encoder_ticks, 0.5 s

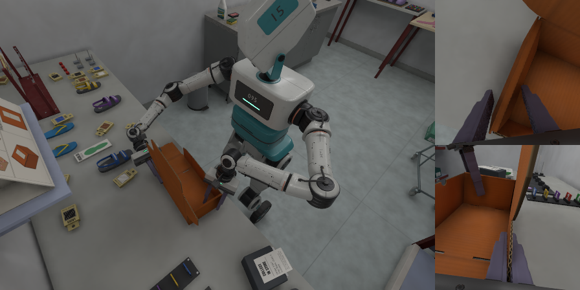R joints 59 35 -71 55 -36 65 -96, 578 -83 866, 6 94 -32, 100 -6 0, 3. L joints 90 40 -98 113 -110 79 -78, 483 147 870, 31 0 -95, 42 -90 13, 50. Torso joints 332. Base. Camera 777 431 1730, -47 -45 -76, -74 67 6
2723,2441,1245,2671,1639,2790,953,3,3074,2503,936,3335,793,2941,1164,50,332,0,0,2048

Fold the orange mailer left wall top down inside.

2726,2436,1245,2654,1637,2809,943,0,3081,2492,853,3371,575,2861,979,46,332,0,0,2048
